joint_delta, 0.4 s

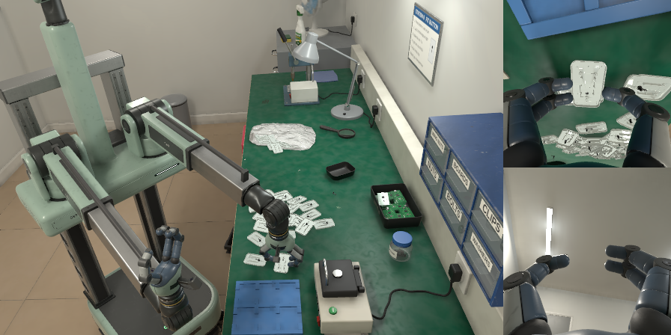R joints 1 73 258 0 107 -62, 699 -176 1164, 0 0 100, -47 88 0, 47, tips 0 -32 130, 12 31 130, -12 32 130. L joints 2 80 220 -8 -85 32, 656 226 760, -9 14 -99, -84 -54 0, 38, tips 0 29 130, 12 -27 130, -12 -27 130. Torso joints 607. Camera 1337 -422 1738, -65 53 -54, 67 73 -9

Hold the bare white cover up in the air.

R500500500500500500501t500500500i500501501m500501500 L499521497500479498485t500495498i500504499m500504499
